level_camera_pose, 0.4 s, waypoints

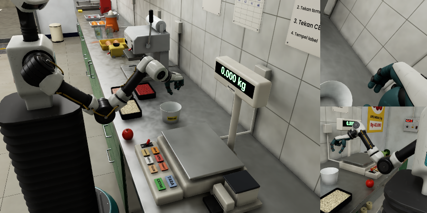R 69 600 1232, 16 96 24, 62 -29 73, 30, tips 15 24 124, 24 69 125, 6 69 125, -10 40 66, -22 39 59. Camera 819, 0 49 87, 100 0 0
R517650558516596524562471573030t500500500i500500500m500500500r500500500l500500500

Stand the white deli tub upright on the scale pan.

R510672559513594532534465588032t500499500i500501500m500501500r500500501l501500500
